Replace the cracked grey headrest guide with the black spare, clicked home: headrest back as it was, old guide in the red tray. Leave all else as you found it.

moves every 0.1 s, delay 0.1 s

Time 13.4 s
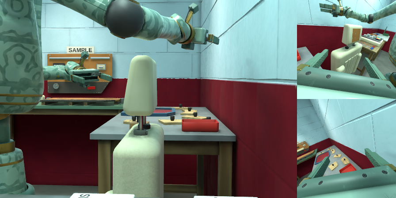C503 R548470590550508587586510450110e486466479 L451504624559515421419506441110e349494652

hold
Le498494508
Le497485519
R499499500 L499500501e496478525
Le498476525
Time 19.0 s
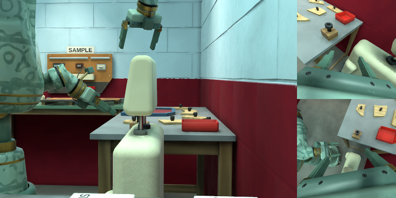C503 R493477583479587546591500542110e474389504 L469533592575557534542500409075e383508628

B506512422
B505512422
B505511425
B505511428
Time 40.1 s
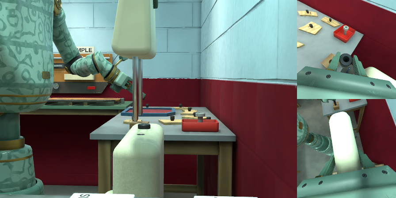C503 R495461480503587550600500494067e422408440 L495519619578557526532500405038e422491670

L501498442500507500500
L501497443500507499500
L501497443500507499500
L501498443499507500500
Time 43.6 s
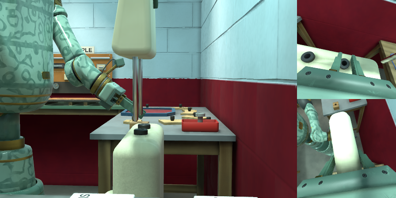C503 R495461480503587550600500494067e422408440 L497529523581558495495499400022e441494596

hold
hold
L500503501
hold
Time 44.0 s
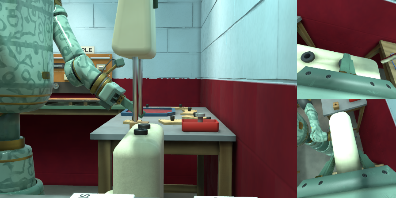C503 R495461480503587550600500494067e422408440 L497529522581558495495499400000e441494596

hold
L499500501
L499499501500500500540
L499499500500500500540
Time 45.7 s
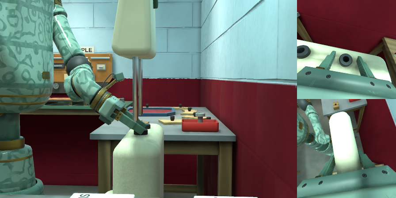C503 R495461480503587550600500494067e422408440 L497539522582557496495500400066e439494594

hold
L499499501500500500460
L499499501500500500460
L499499500500500500460
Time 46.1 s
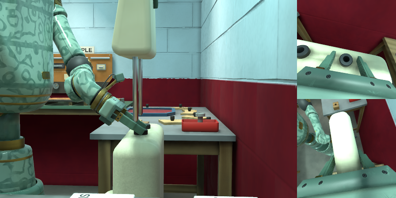C503 R495461480503587550600500494067e422408440 L497539522582558496495500400041e440494595

L499499500500500500490
L499499501500500500490
L499499501500500500490
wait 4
L501503500
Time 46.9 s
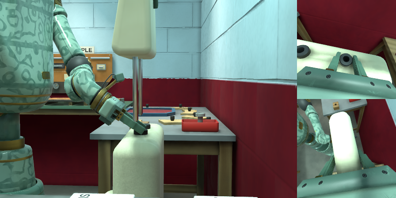C503 R495461480503587550600500494067e422408440 L497539522582558496495500400038e439494595

L502506500500500501500
L502510501500500502500
L503513501500500503500
hold
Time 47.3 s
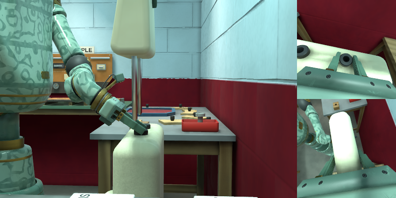C503 R494460480503587550600500494067e422408440 L497540522582557496495500400038e440493594

L503511501
L501506501500500501500
L499500501500500500500
L499499501
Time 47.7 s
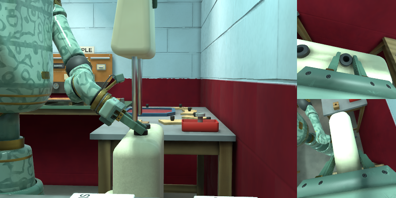C503 R495461480503587550600500494067e422408440 L497540522582558496495500400038e439494594

L499498501
hold
hold
L499498500500500499537
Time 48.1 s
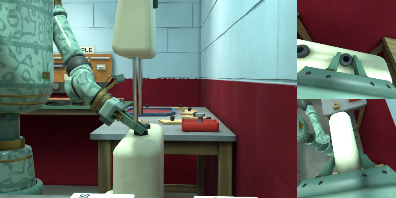C503 R495460480503587550600500494067e422408440 L497540522581558496495500400038e439494595

hold
hold
L499500501
R499497502 L498499501
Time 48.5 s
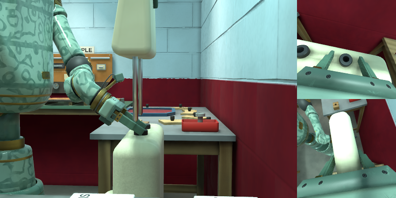C503 R495460480503587550600500494067e422408440 L497539522582557496495500400075e439494595

R499498513 L488493501
R500498527 L477486503
R500498540 L470484514
R500498547 L469485526500500500500
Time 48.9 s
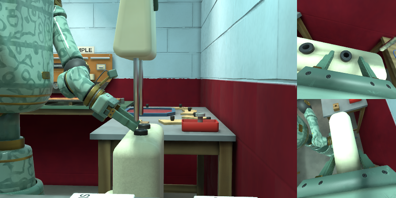C503 R495461490503587550600500493067e424407442 L489535525582557496495500400075e435498599

R500499551 L476492538
R501499551e519493517 L485499546e493513545
R501499551e520492520 L488502550
R501499551e521493522 L489503549
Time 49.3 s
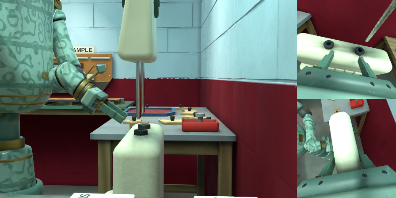C503 R497462512503587550600500493067e432405449 L481533543582557495495500400075e431504617

R500499550e521494524 L491502540
R500500549 L493502529
R500502547 L497501516
R501506541 L499500505
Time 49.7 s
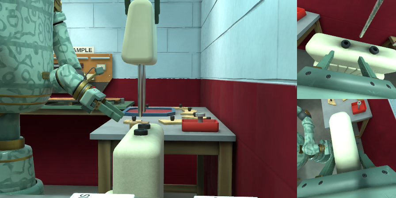C503 R497464533503587550600500493067e441404459 L479533556582557495495500400075e429505630

R500512526 L499499500500500501500
R500515511
R500509502
hold
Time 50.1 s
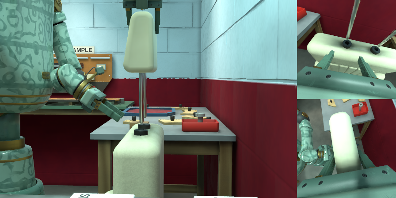C503 R498470540503587550600500494067e446406463 L479533556582558495495500400075e429505630

hold
R499497500
R499498499
R498504498
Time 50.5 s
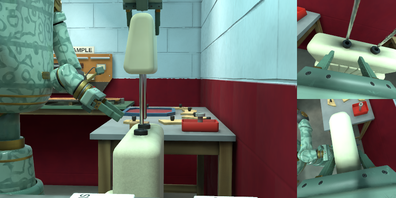C503 R498470540503587550600500494067e446406463 L479533556582558495495500400075e429505630

R497509497
R497513497
R498516499
R499525500
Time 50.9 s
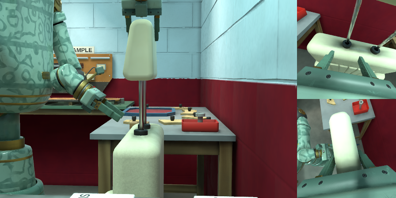C503 R497476539503587550600500494067e446410462 L479533556582558495495500400075e429505630

R499532500e506515502
R499536499e507517503
R499534499e507518504
R499527500
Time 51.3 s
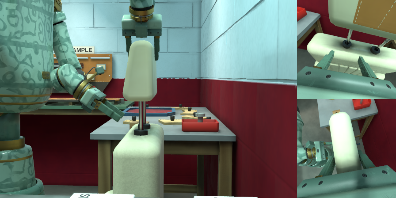C503 R497492539503587550600500494067e449417463 L479533556582558495495500400075e429504630

R499520499
R499510499
R499506500500500500540
R499502500500500500540
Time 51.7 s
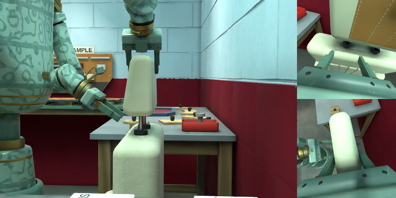C503 R497498539503587550600500494069e450421464 L479533556582558495495500400075e429505630

R499502499500500500540 L500500500
R499500500500500500510
R499500500
hold
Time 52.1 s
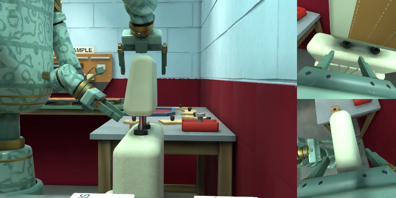C503 R497499539503587550600500494110e450421464 L479533556582558495495500400075e429505630

hold
hold
hold
R500500500
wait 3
Le504498500
Le510495501
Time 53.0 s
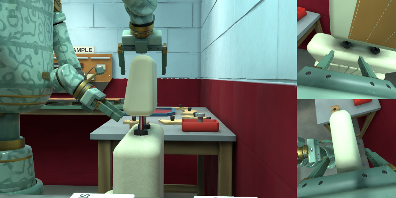C503 R497499539503587550600500494110e450421464 L479533556582558495495499400075e430504630

L500500501501500500535e514494501
R499492499 L497497511e505497510
R499480499 L492494523500500500500
R499467500 L489491529
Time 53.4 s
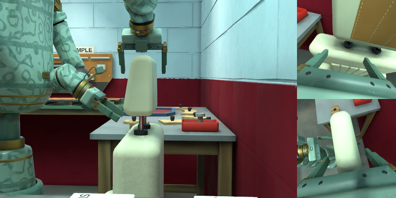C503 R497495539503587550600500494110e449419463 L477532560582558496495500400110e432503635

R499459501 L489491528
R494458494 L493494519
R487462485 L497498508
R479472477
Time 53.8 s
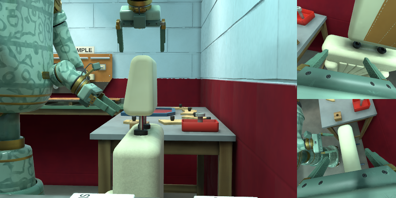C503 R495478536504587550600500493110e444410459 L474530569582557495494500400110e430502643

R474480472e473487474
R476487474e474489477
R482491480e480494483
R489496488e489500490
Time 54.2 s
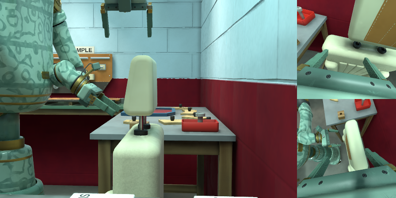C503 R485472526504586550600499493110e433406449 L474530568582557496495500400110e430502643

hold
hold
hold
hold
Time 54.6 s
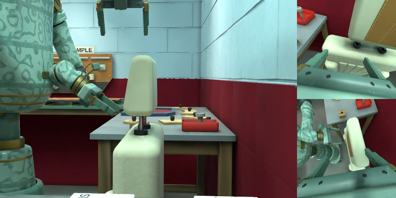C503 R484471525503587550600500494110e432406448 L474530568582557496495500400110e430502643

hold
hold
hold
hold
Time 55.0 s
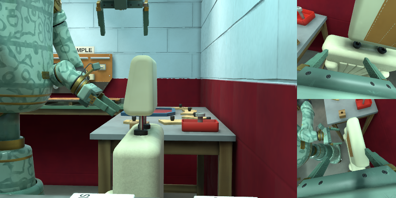C503 R484471525503587550600500494110e432406448 L474530568582557496495500400110e430502643

hold
hold
hold
hold
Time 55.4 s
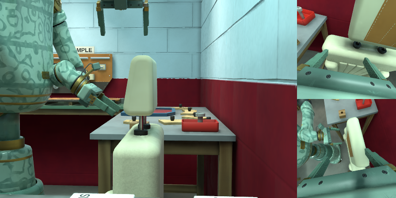C503 R484472525503587550600500494110e432406448 L474530568582557496495500400110e430502643

done
